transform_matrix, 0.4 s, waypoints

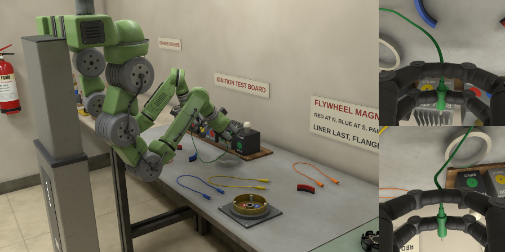R 515 -117 149, 64 12 -76, -4 99 12, 0, tips 18 -5 128, 18 4 129, -18 10 128, -18 -11 128. L 512 124 123, 30 -10 -95, 5 99 -9, 0, tips 19 5 129, 18 -4 130, -18 -10 129, -18 10 129. Base. Camera -375 -1311 673, 48 82 -30, 85 -52 -5
right matrix: -0.764 -0.044 0.643 0.515 0.043 0.992 0.118 -0.117 -0.643 0.118 -0.756 0.149; gripper: 0.000; thumb: 0.018 -0.005 0.128; index: 0.018 0.004 0.129; middle: -0.018 0.010 0.128; ring: -0.018 -0.011 0.128
left matrix: -0.953 0.047 0.298 0.512 0.017 0.995 -0.102 0.124 -0.302 -0.092 -0.949 0.123; gripper: 0.000; thumb: 0.019 0.005 0.129; index: 0.018 -0.004 0.130; middle: -0.018 -0.010 0.129; ring: -0.018 0.010 0.129
base: 0.000 0.000 0.000

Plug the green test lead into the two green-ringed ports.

right matrix: -0.764 -0.044 0.644 0.515 0.042 0.992 0.118 -0.117 -0.644 0.117 -0.756 0.149; thumb: 0.018 0.017 0.107; index: 0.018 -0.030 0.093; middle: -0.018 -0.023 0.097; ring: -0.018 0.023 0.097
left matrix: -1.000 0.007 0.023 0.552 -0.001 0.936 -0.351 0.116 -0.024 -0.351 -0.936 0.052; thumb: 0.018 -0.019 0.107; index: 0.018 0.031 0.093; middle: -0.018 0.024 0.097; ring: -0.018 -0.025 0.097
